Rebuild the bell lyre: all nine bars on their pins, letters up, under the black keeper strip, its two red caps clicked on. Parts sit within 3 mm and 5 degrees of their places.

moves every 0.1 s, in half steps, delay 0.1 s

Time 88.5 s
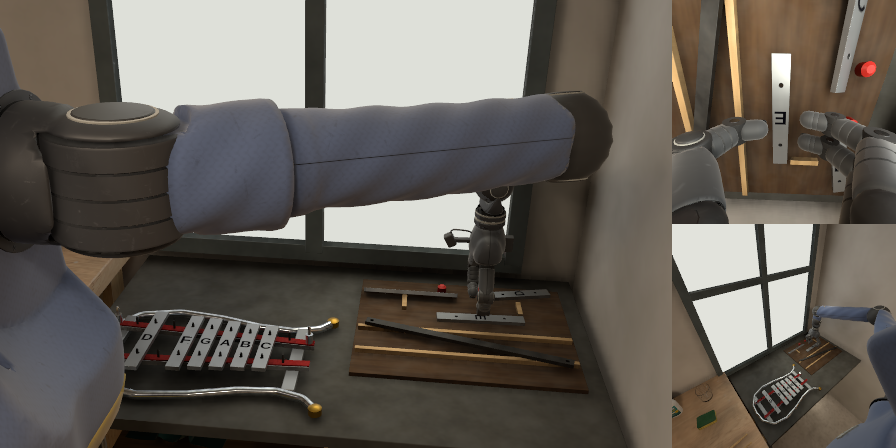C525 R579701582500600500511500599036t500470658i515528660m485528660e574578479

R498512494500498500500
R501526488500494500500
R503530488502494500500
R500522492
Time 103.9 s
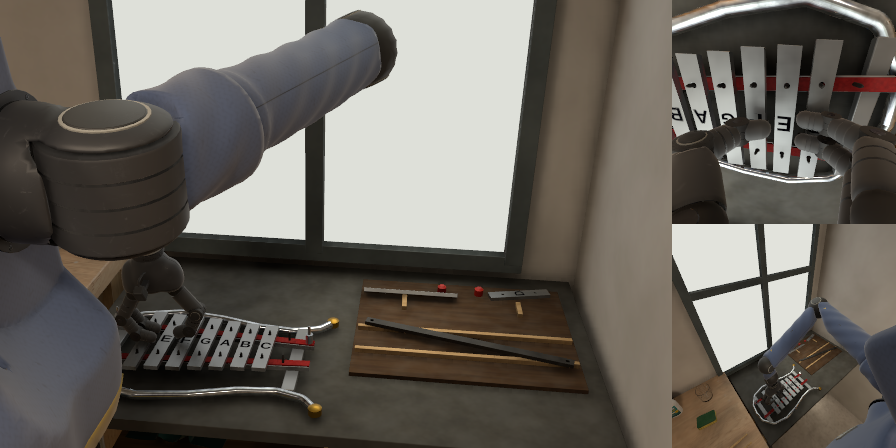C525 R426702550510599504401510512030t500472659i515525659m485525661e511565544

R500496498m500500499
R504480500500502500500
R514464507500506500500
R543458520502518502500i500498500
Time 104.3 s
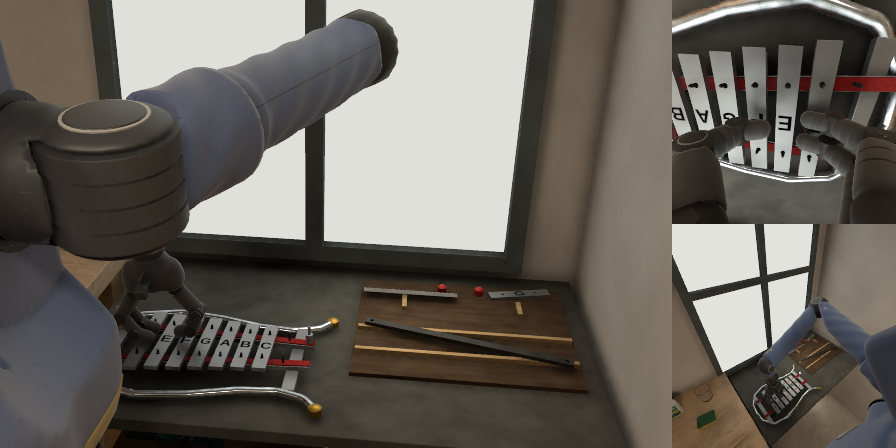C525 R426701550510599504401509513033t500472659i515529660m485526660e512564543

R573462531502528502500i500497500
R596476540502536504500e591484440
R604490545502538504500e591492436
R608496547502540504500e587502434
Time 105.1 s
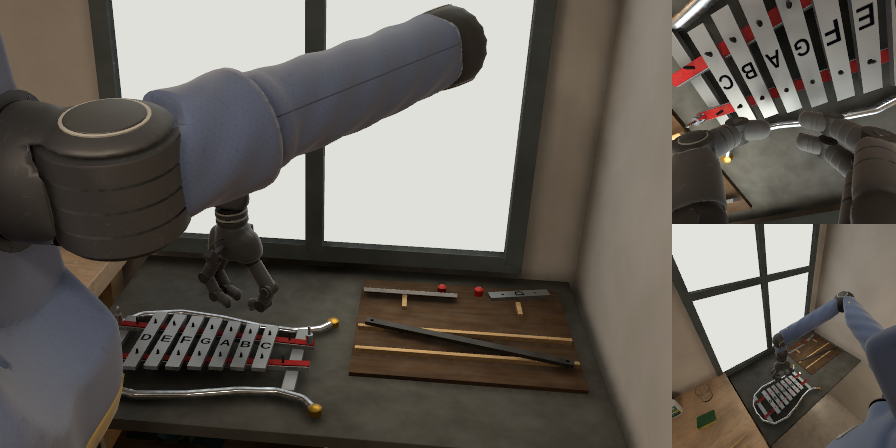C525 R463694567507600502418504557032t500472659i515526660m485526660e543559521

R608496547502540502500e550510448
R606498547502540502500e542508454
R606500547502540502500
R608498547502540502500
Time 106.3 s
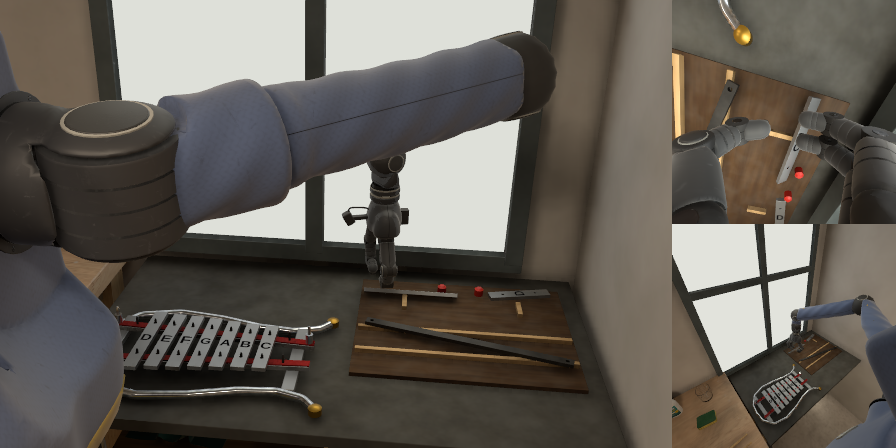C525 R532694597500600499492501600032t500472659i515526660m485526660e561565502

R567522529500526498500
R537528516500516498500
R514526507
R502514498
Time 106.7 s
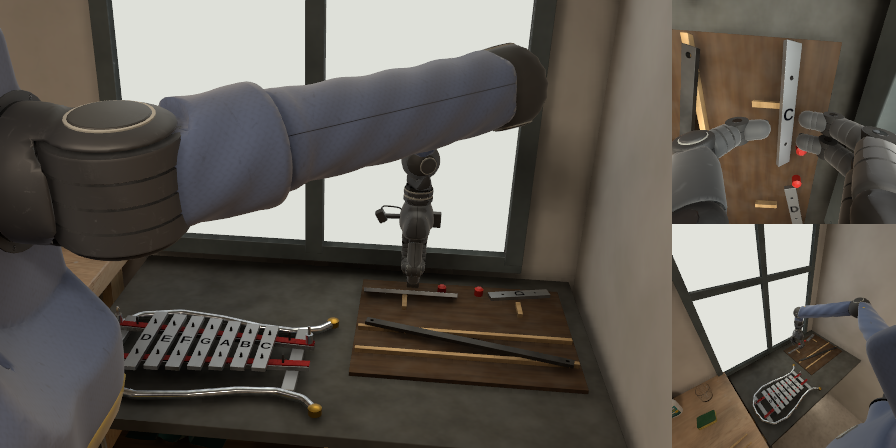C525 R547699604499600499512501599032t500472659i515526660m485526660e559569505

hold
R498496498
hold
hold
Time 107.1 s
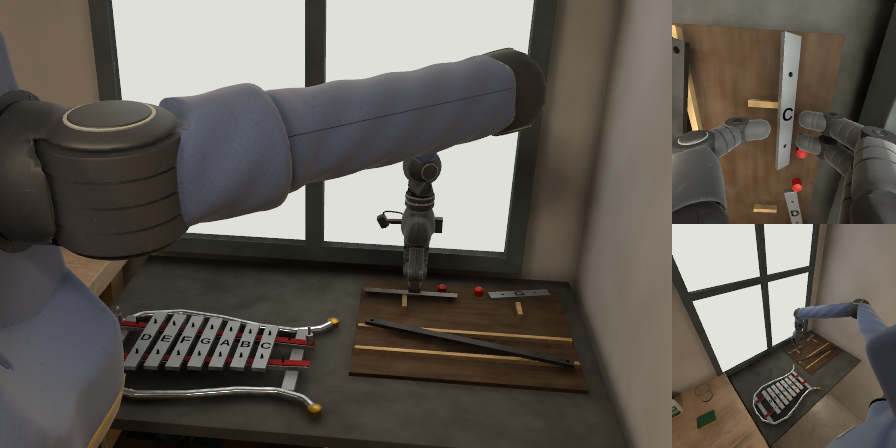C525 R548701604500600499512500599032t500472659i515526660m485526660e559571504

hold
R496510500502500500500t500498500i500502500m500502500
R496524500
R496528500502502500500
R496522500
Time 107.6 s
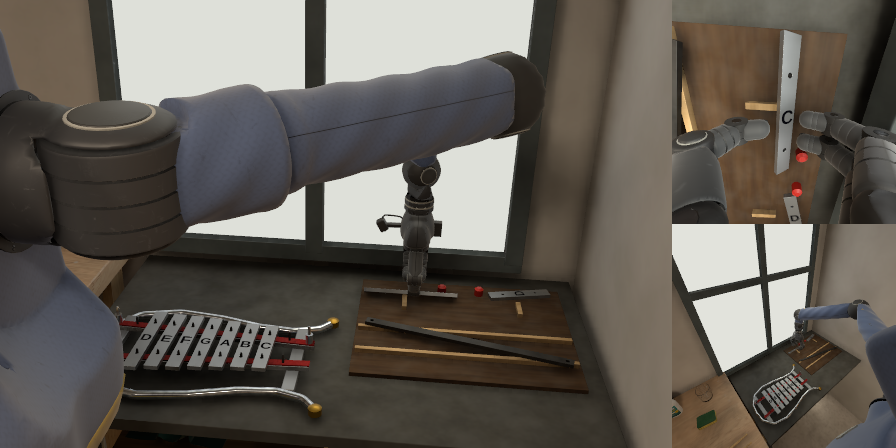C525 R547704604500600500512500599034t500471659i515527660m485527660e559572505

R498518500
R498512502
R498506508e485506517
R499500512
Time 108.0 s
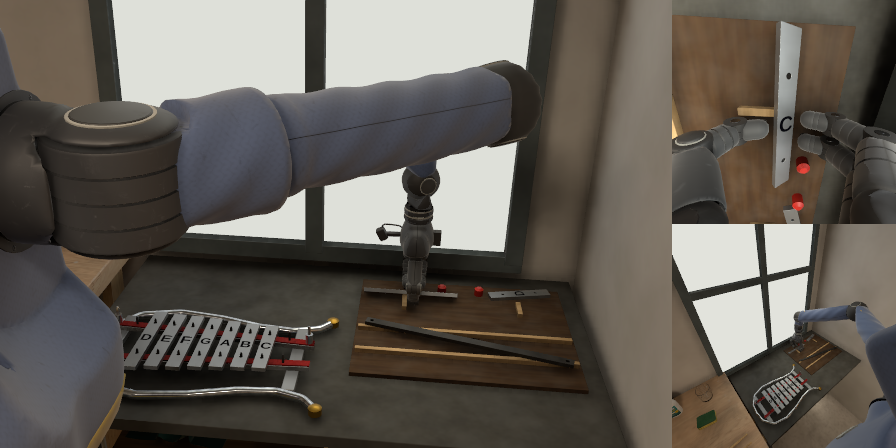C525 R547709605500600500513500599035t500470659i515528660m485528660e558575506

R499496514
R499498512
R500502510
R500504506
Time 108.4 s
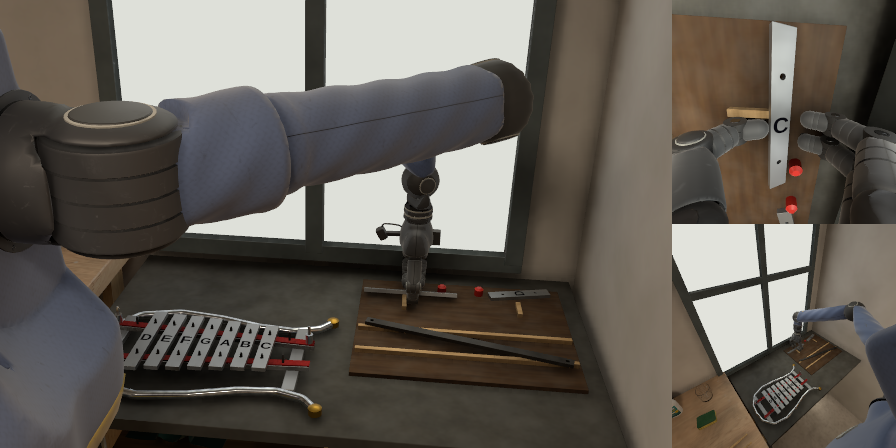C525 R548710608500600501512499599036t500470659i515528660m485528660e555575508

R498502502
hold
R498500500
hold
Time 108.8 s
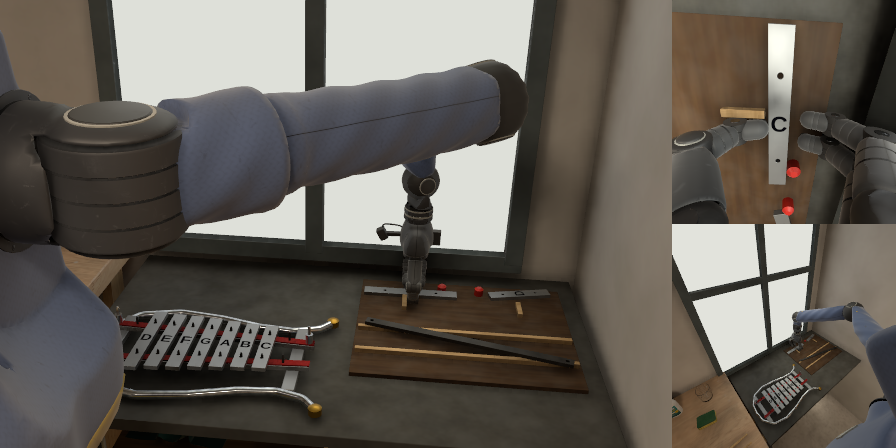C525 R548710609500600501512499599036t500470659i515528660m485528660e555576510

hold
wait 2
Rt500506500i500496500m500496500
Rt500513500i500488500m500488500
Rt500509500
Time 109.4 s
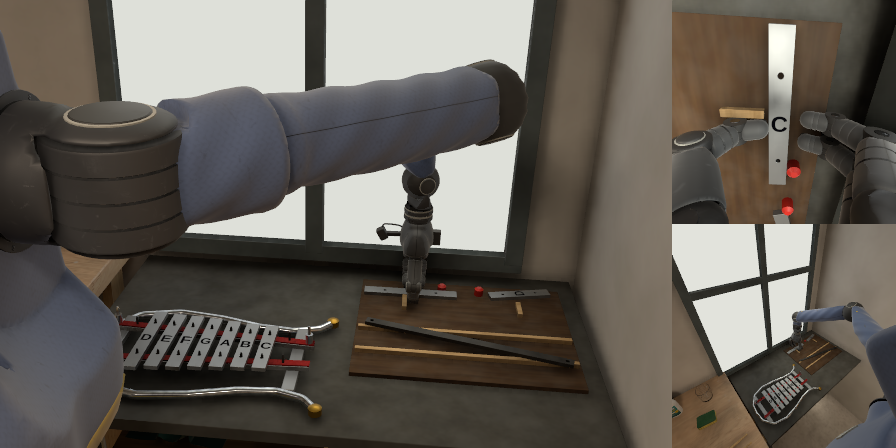C525 R548710609500600501512499599034t500471659i515527660m485528660e554576510

Rt500498500i500493500m500492500
Rt500500498i500500498m500499498
Rt500507495i500497496m500496496
Rt500513493i500495495m500494495
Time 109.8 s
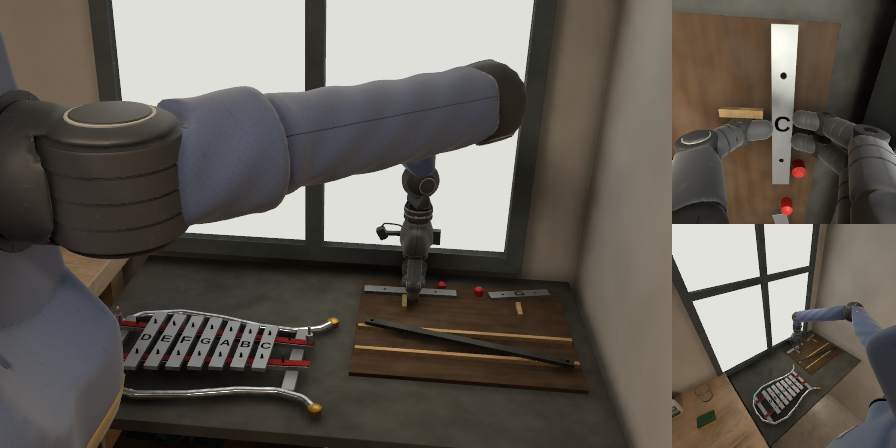C525 R548710609500600501512499599022t500475658i515519660m485519660e554576510

R498494496
R498490498t500513495i500490497m500489496
R498486498
R496480498
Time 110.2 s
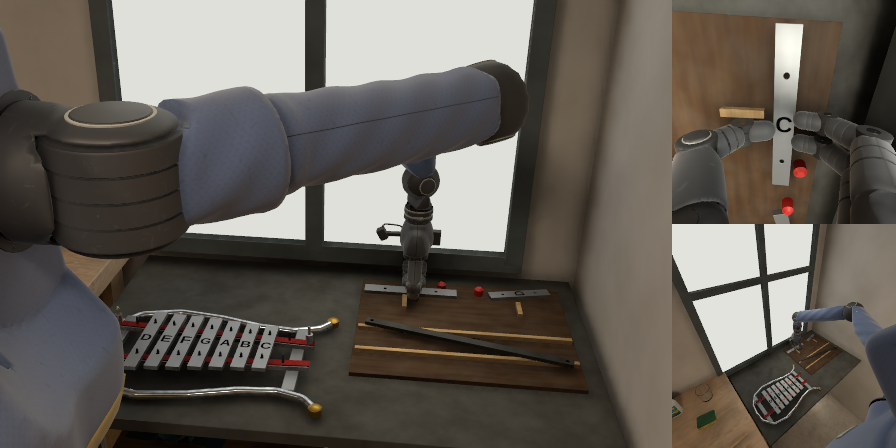C525 R548710609500600501512499599019t500479657i515520658m485520658e555576509

R496466498500498500500t500514493i500489496m500489496
R490452496500492500500
R469440487500472498500
R445436478500450498500e506454492
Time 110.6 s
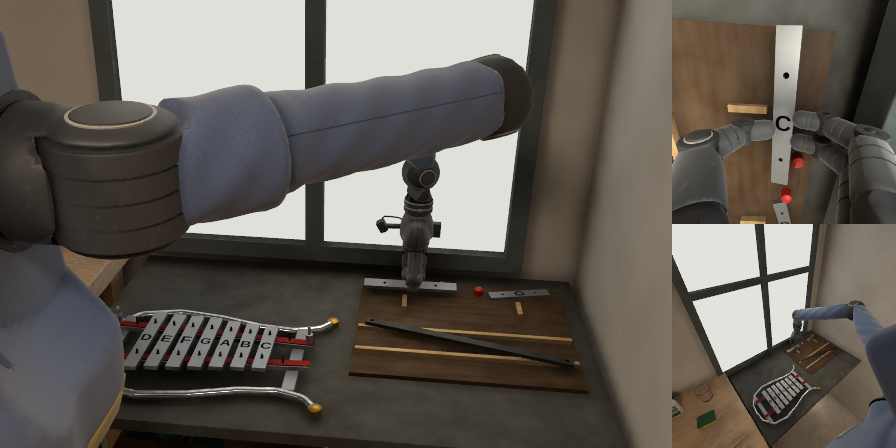C525 R548706609500600501511499599018t500479659i515519660m485519659e556573508

R427452471500432498500e498458500
R417474466498422498500e494470506
R412494462496420498500e492480508
R412496464498418498500e485480515
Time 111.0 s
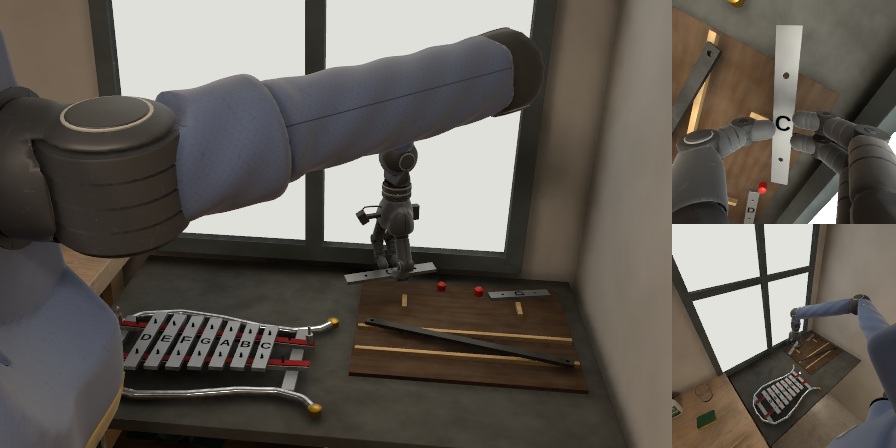C525 R534696603501600501465499594018t500479659i515519660m485519660e557563506

R412498464498418498500e485480515
R412494464498418498500e483478517
R412496462496418498500e481482519
R412496464496418500500e479490523
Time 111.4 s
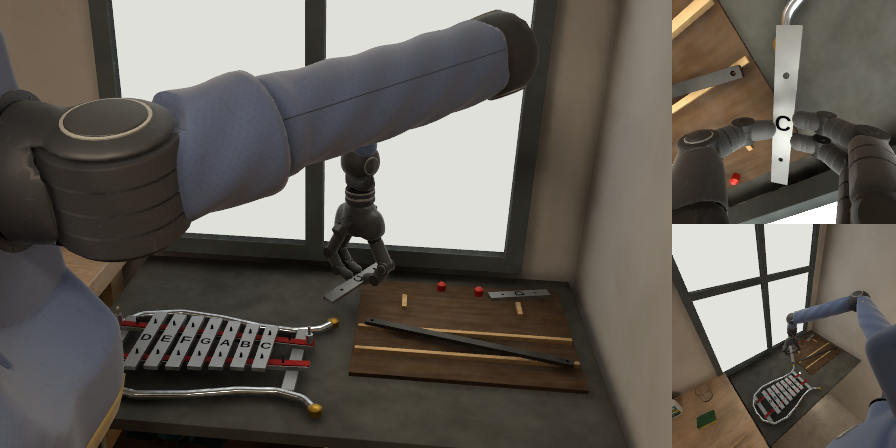C525 R518696597503600501423501564018t500479659i515519660m485519660e555558508

R411496466496418500500e485510519
R416496464496418498500
R414498462496418498500t500515491i500489495m500489495
R412496464496418498500
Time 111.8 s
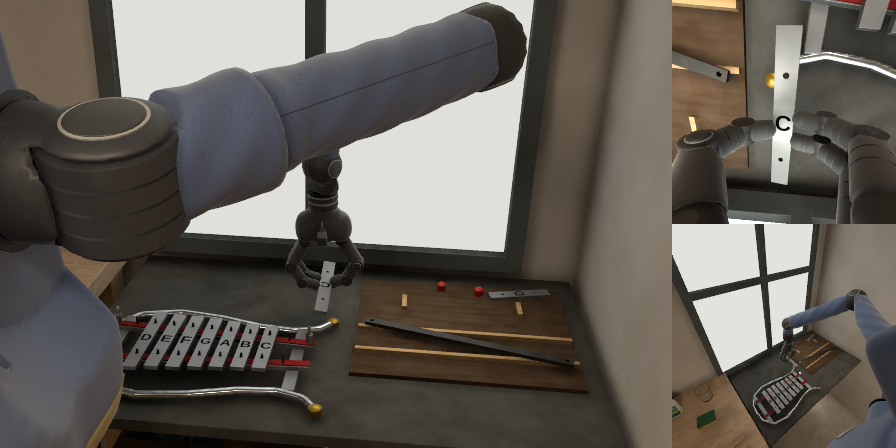C525 R498696588504600501400504501018t500479659i515519660m485519660e552556512

R412496464496418500500e462482534
R411496466496418500500
R414496464494420498500e464498534
R414498462494418498500e473520531
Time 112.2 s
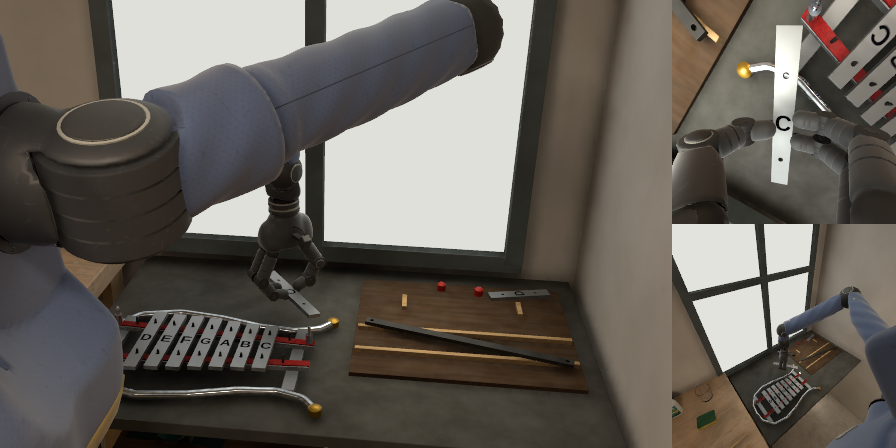C525 R480696581504600501417504444018t500479659i515519660m485519660e544552519

R414498462494418500500e467512533
R413496466496420500500
R411496466496420498500
R412496464494418498500
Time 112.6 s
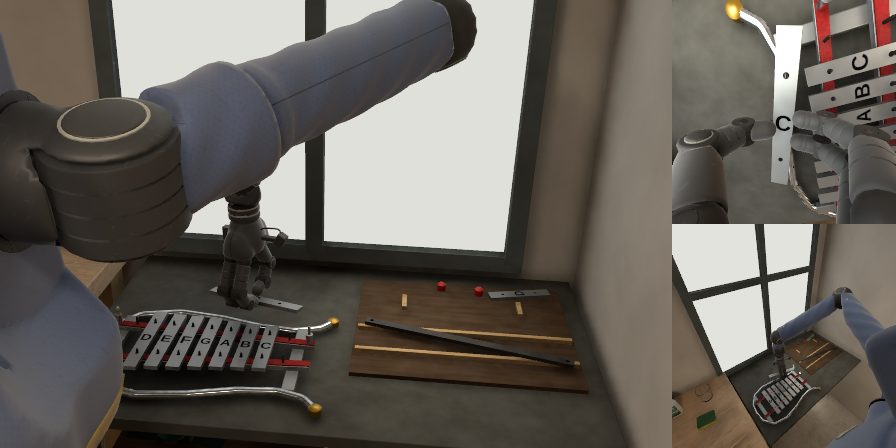C525 R462696574505600500464502407018t500479659i515519660m485519660e536553526

R412496462492418500500e436486543
R414496464494418500500e434484541
R414498464494420500500e430484541
R414498462494420500500
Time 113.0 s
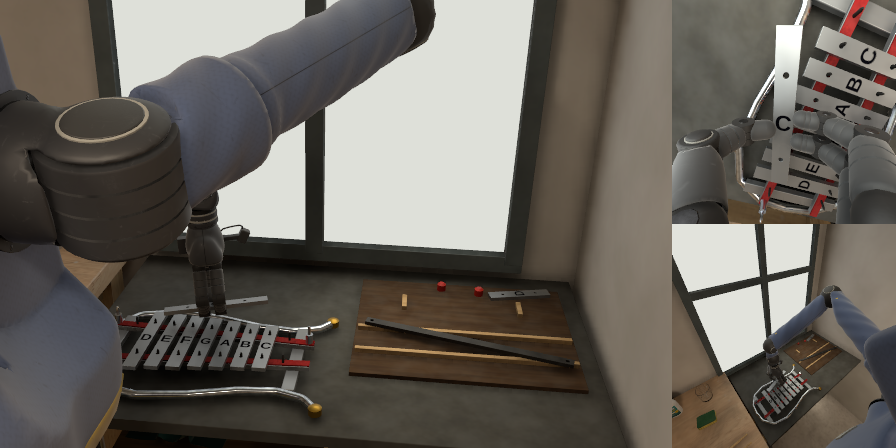C525 R443696566507600500523498403018t500479659i515519660m485519660e522549536

R414496464494418500500
R414496464492418500500
R414498464492420500500e414490536
R416498464494422500500e414488532
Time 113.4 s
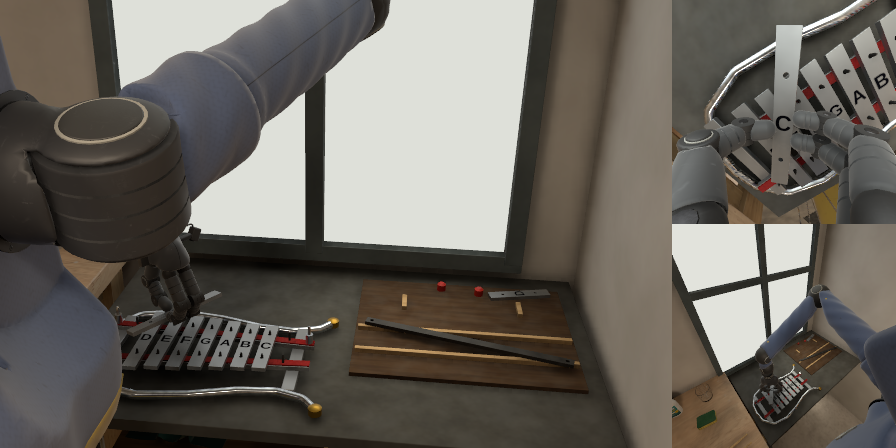C525 R426696559508600499574494433018t500479659i515519660m485519660e505547544

R427500469494432500500e425496527
R441506473494444500500e443500519
R459512482496460502500
R474516489498476502500
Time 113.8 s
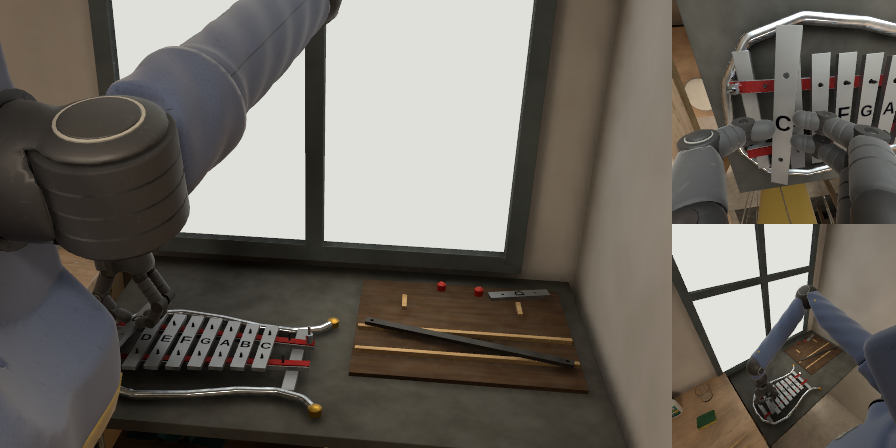C525 R412696553509600499596491473018t500479659i515519660m485519660e488544550

R488510495
R494502496500498500500
R498498498
hold
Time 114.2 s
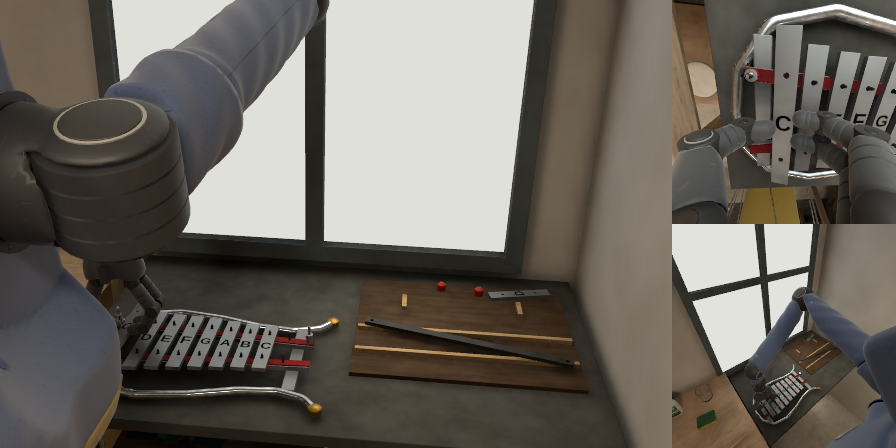C525 R407699551509600498599491488018t500479659i515519660m485519660e484546552

hold
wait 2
R498498496502500504500
R498500496502500506500t500515490i500489496m500489496
R500500496502500508500
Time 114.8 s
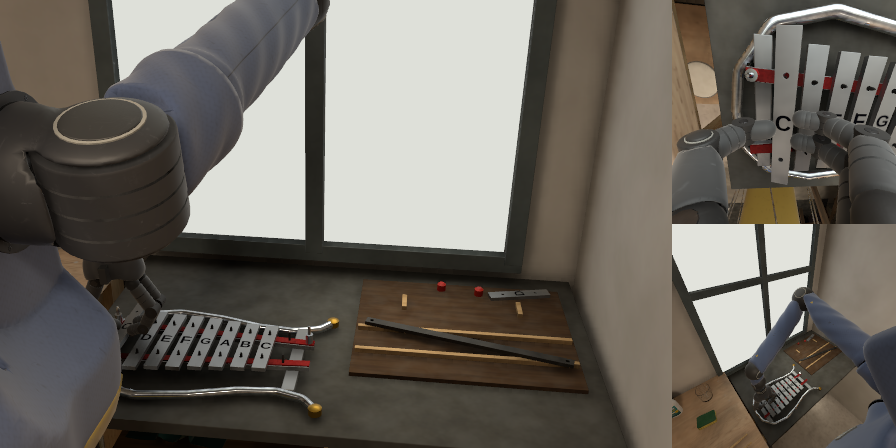C525 R407699551508600499599492488018t500479659i515519660m485519660e486546551

R498500496502500508500
R498502496502500506500
R498504496
R498506498500500502500
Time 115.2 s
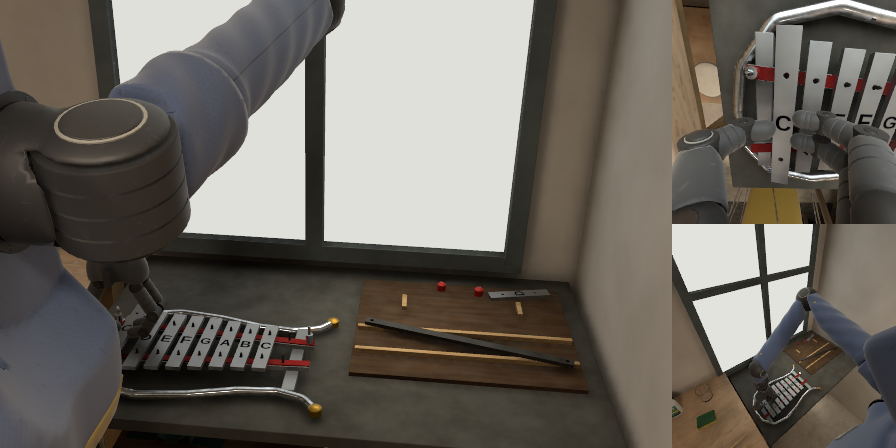C525 R407700551502600500599498488018t500479659i515519660m485519660e491548550

R498508498
R500510500
R500508500
R498508498
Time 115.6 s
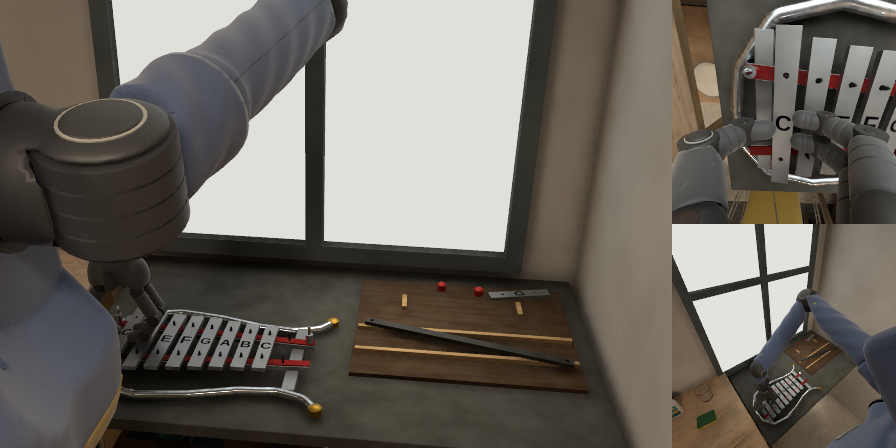C525 R407702551501600500599499489018t500479659i515519660m485519661e492550550

R498506498
R498496498
hold
hold
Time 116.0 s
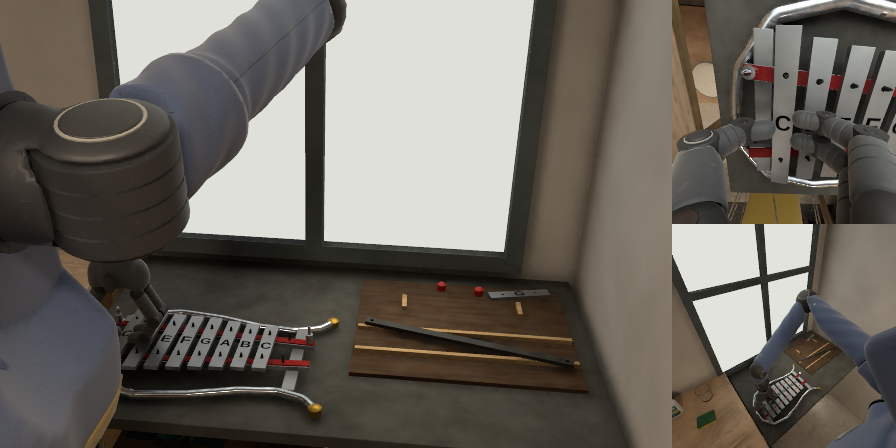C525 R407703551502600500599498489018t500479659i515519660m485519660e491551550

hold
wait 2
R498498498t500510494i500493497m500493497
Rt500503498i500498499m500498499
Rt500499500i500501500m500501500
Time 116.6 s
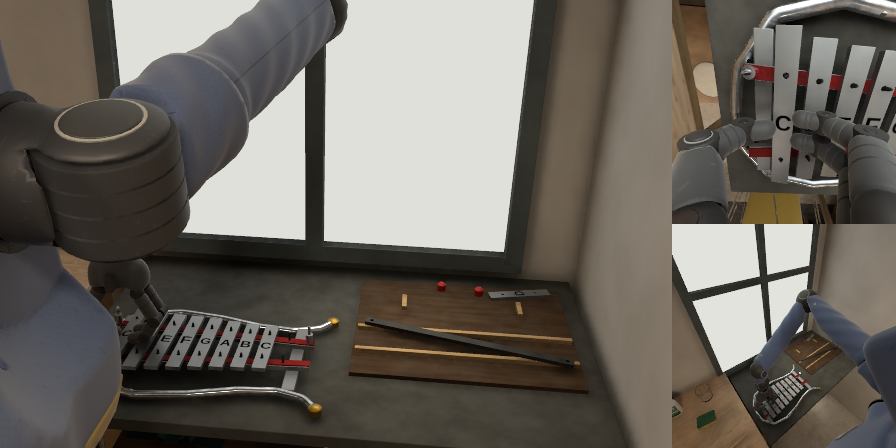C525 R407703551501600500599499489018t500479659i515519660m485519660e492551550

Rt500497500i500503500m500503500
Rt500496500i500504500m500504500
Rt500494500i500506500m500506500
Ri500507500m500506500
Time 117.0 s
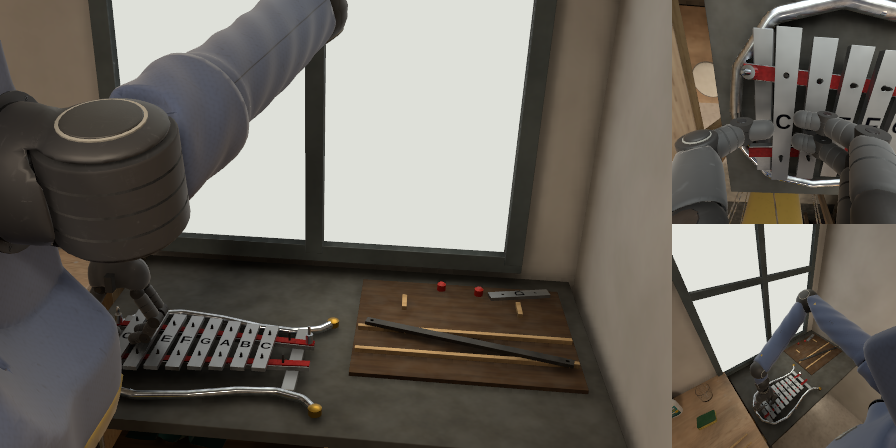C525 R407703551501600500599499488022t500476659i515520660m485521660e492551550

Rt500497499i500506500m500506500
Rt500499499i500505500m500505500
hold
hold
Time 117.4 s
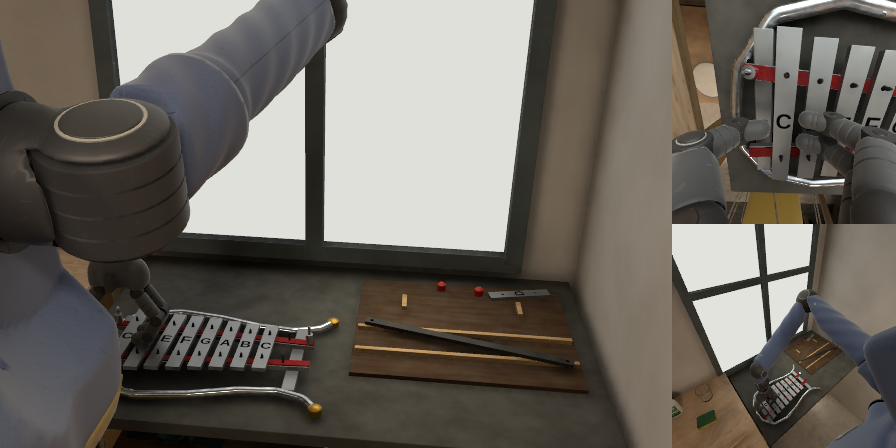C525 R407703551501600500599499488033t500472659i515527660m485527660e491551550

R496498500
R494494500t500501500
R494478498i500499500m500499500
R496462498i500498500m500498500
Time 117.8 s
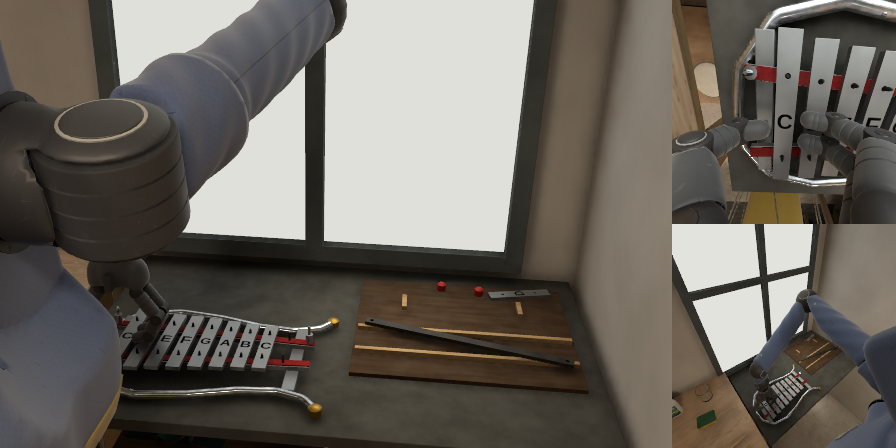C525 R407703551501600500599499488034t500472658i515528660m485528660e491550550

R498458498
R498468498
R498482498
hold
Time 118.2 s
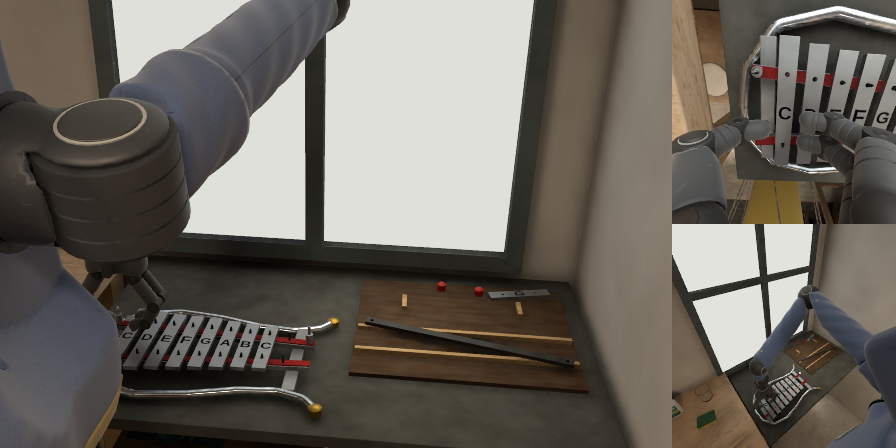C525 R407695551501600500599499488032t500473658i515526660m485526660e493545549

hold
R514488503500510500500t500497500i500502500m500502500
R534480508502522500500t500490502i500511504m500511504
R565480515502542500500t500487510i500519517m500519517e571488469
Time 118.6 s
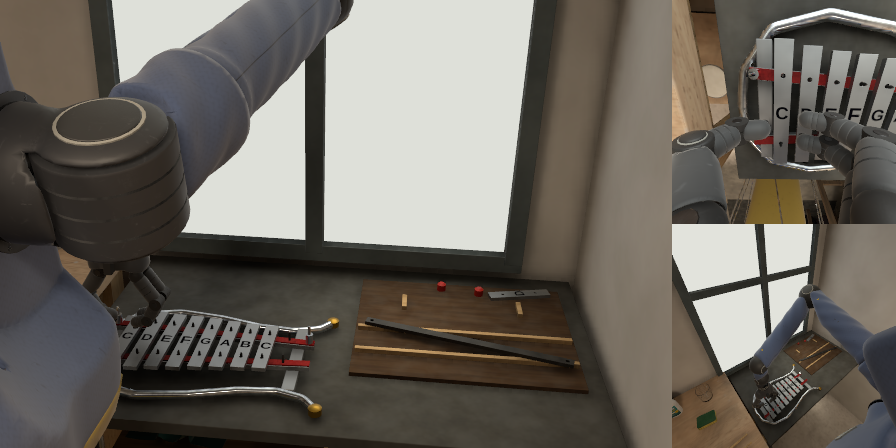C525 R409693551501600500599499483034t500471658i515527660m485527660e494545548

R591488520500560500500t500482517i500514515m500514515
R607492525500570500500
R613496529500574500500t500493508i500505504m500505504
R617498529502576500500t500497503e601510440
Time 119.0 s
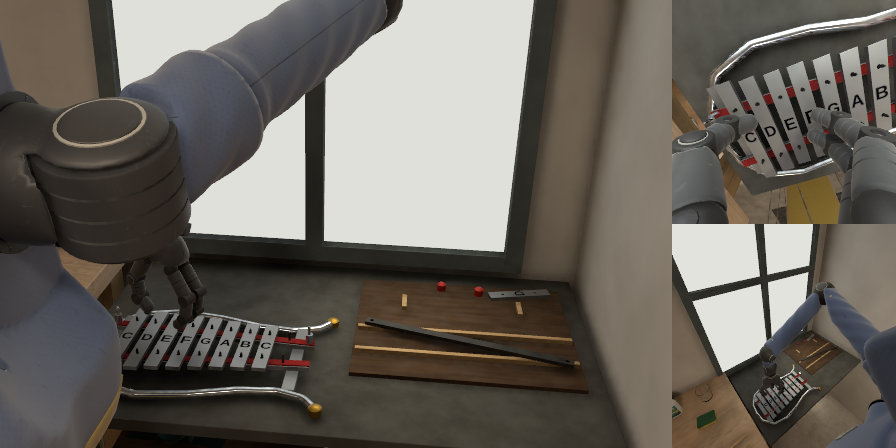C525 R429691556501600500582499443069t500453675i515544675m485544675e512544540

R615498527502576498500i500504502m500504502
R615496527500576498500
R615496527500576500500
R617498529502576500500e583514432
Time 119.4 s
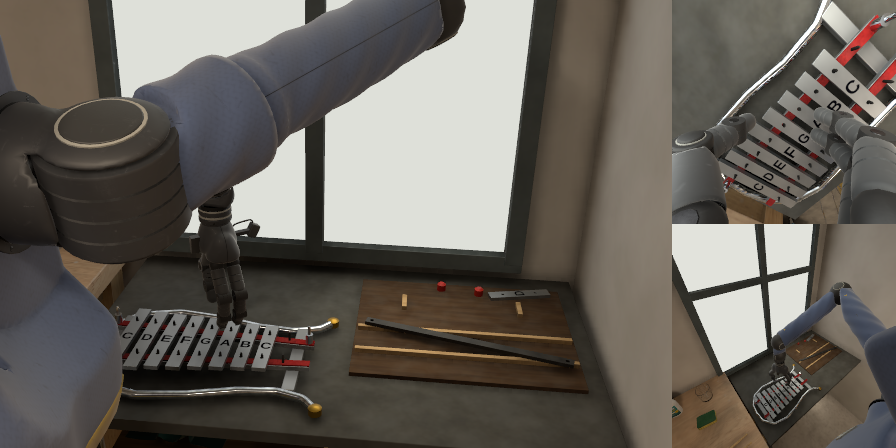C525 R454691562501600500539499408075t500451677i515548678m485548678e533546527

R615498529502576498500e571514437
R615496529500576498500e575542433
R615496527500574498500e573552431
R617498527502574498500e561534435
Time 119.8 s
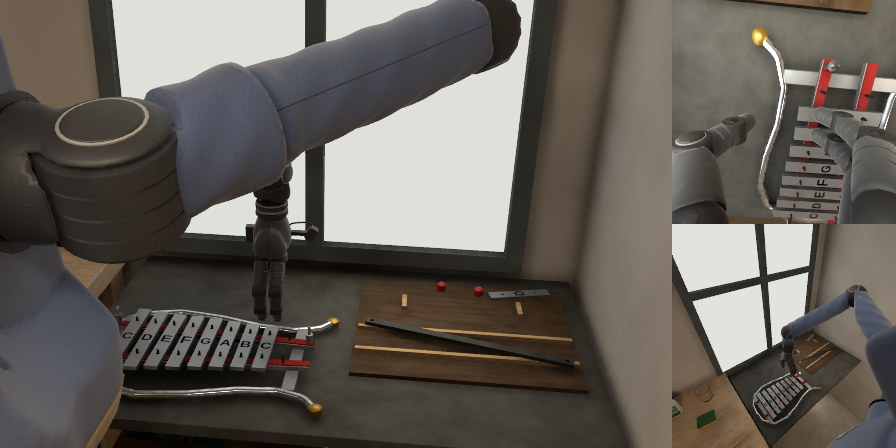C525 R478691569500600500484500401075t500451677i515548678m485548678e550551512

R615498527502576498500e549520442
R615496527502576500500e542518446
R613496529502576500500
R615496529500576498500
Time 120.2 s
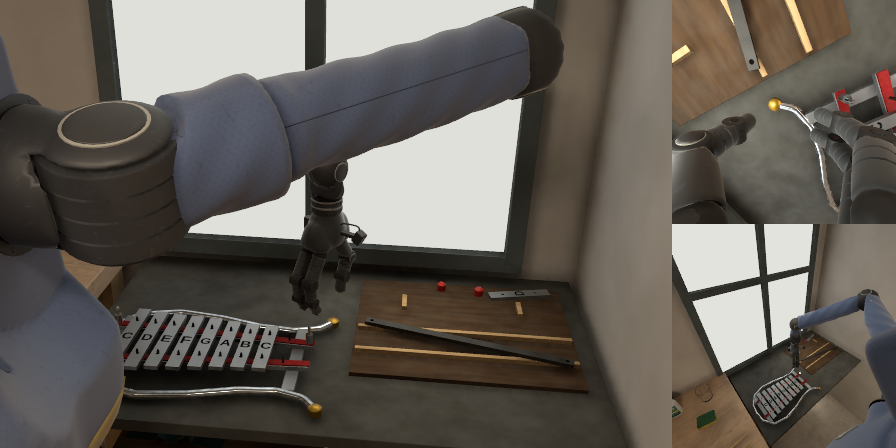C525 R503691575500600500434500425075t500451677i515548678m485548678e561556499

R615496527500576498500
R617496527500576498500e519516473
R615496529502574498500e515514479
R615496529502574498500e513518483
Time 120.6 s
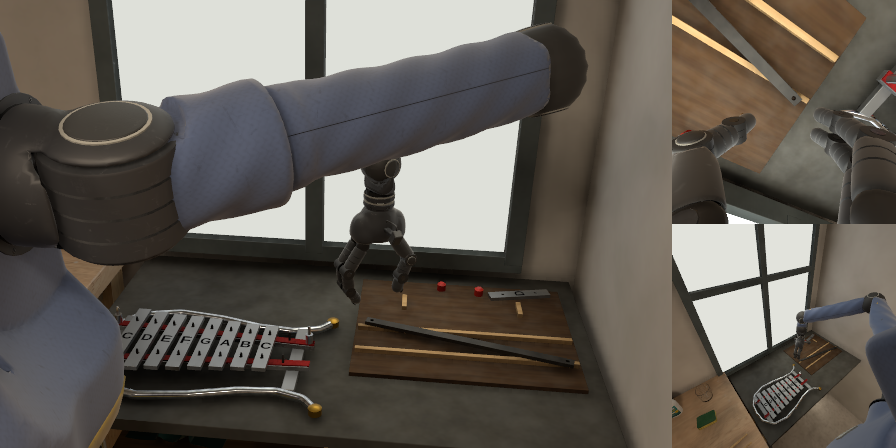C525 R528691581500600499404500471075t500451677i515548678m485548678e567560491

R615498527502576498500e509518488
R615496525502576500500
R615494527502576500500
R615494527500576498500
